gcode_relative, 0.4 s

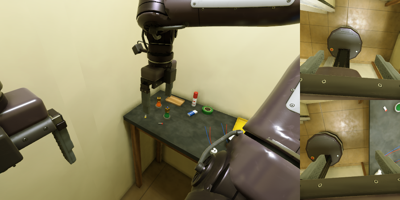R 327 -405 296, 1 0 -100, -1 -100 0, 107. L 303 -55 355, 0 0 -100, 0 -100 0, 110. Camera 107 -72 563, 50 -66 -56, -80 -61 0

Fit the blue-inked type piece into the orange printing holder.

T1 G91 G1 X25.9 Y-68.5 Z-39.1 A-0.7 B-5.1 C-2.6 S53.5
T2 G91 G1 X-0.1 Y-0.9 Z0.4
